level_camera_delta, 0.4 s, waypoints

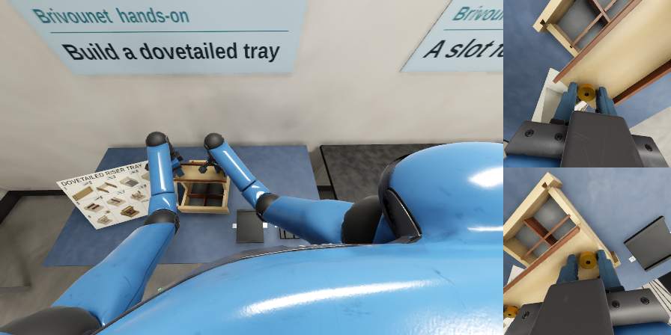R -145 715 428, 0 100 0, 87 1 -50, 34. L -361 714 434, 0 100 1, 57 0 -82, 34. Base. Camera 921, 0 84 54, 100 0 0

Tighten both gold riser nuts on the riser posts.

R500500500500394500500 L499500500500394499500 B500500501
